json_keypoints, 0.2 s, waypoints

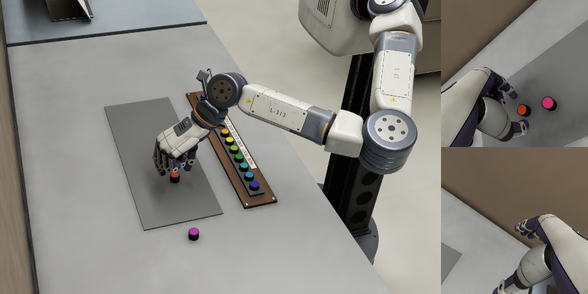R 626 -94 336, 0 0 -100, 100 0 0, 96, tips 15 -12 123, 21 106 124, 4 106 125, -13 107 122, -28 104 102. L 578 272 40, 0 0 -100, -100 0 0, 25, tips 15 -19 125, 16 -74 126, 6 -44 74, -10 -40 66, -22 -39 59. Camera 842 1191 887, -29 -72 -63, -94 33 5
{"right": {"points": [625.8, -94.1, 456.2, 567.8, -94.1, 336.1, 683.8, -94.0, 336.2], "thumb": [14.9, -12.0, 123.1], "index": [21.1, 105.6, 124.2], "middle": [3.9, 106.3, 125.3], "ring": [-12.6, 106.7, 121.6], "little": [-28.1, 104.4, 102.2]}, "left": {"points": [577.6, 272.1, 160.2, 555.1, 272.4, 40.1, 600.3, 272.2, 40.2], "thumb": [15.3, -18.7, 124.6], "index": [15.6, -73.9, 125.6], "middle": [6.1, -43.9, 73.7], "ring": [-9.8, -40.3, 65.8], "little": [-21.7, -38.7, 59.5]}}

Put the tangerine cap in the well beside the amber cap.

{"right": {"points": [626.0, -94.0, 456.1, 568.0, -93.9, 336.1, 684.0, -93.9, 336.1]}, "left": {"points": [577.7, 272.2, 146.8, 561.8, 272.4, 26.8, 593.9, 272.2, 26.8], "thumb": [15.3, -29.4, 124.6], "index": [15.6, -62.8, 125.5], "middle": [6.1, -43.9, 73.6], "ring": [-9.8, -40.3, 65.4], "little": [-21.4, -38.8, 59.0]}}
